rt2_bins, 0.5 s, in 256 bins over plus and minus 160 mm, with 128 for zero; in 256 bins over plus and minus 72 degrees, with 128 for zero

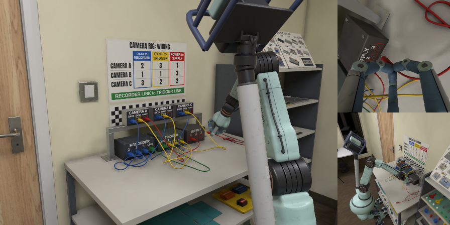R 499 -237 912, 55 0 -83, -83 -4 -55, 2, tips 0 -9 130, 8 2 133, -9 2 133. Base. Camera -403 773 1296, 77 -61 -20, -62 -79 0

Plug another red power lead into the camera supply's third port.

0 143 129 111 130 127 125 255 128 127 129 129 129 129 126 129 130 128 128 128
